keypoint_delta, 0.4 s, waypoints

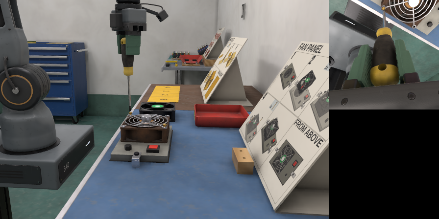R -97 49 834, -1 100 -1, 60 0 -80, 31. Base. Camera 288, 0 25 97, 100 -1 0

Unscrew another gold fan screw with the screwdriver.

R501500500532501503466501502 B500500500
